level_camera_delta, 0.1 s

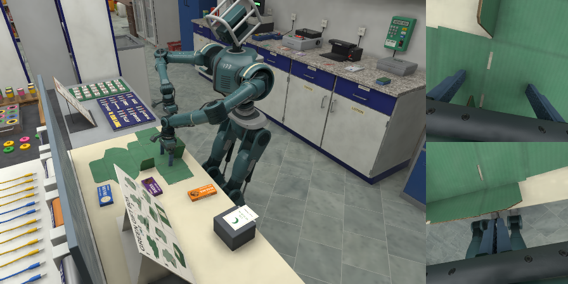R -248 834 1495, 8 99 -14, -47 16 87, 3. L -255 890 1240, -14 99 -8, -48 0 88, 108. Base. Camera 906, -1 54 84, 100 1 0

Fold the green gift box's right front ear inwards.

R497541500500500500497 L499514499499500500501 B500500500
